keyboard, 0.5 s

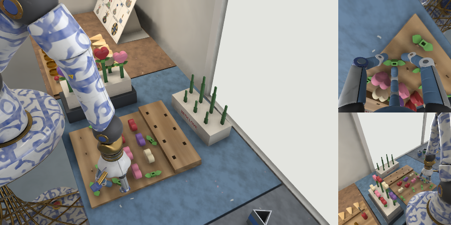R -132 760 443, 0 100 -1, -61 1 79, 35, tips 0 -25 146, 22 13 147, -22 12 147. Base. Camera 792, 2 71 70, 100 -4 0

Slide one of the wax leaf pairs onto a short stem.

> f4 x12 thumb 0 4 -2 index -5 -3 -1 middle 5 -3 -2
